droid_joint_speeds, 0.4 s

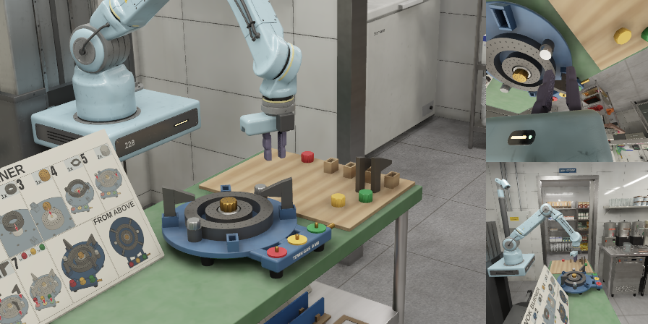R joints -9 46 -17 96 6 48 -1, 606 -21 146, 0 0 -100, 48 88 0, 20. Torso joints 539. Base. Camera 1540 -1277 746, -59 72 -37, 78 62 -4

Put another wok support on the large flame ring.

[-0.04, 0.19, 0.48, -0.50, -0.59, 0.25, -1.10, 0.73, 0.000, 0.000, 0.000, 0.000]
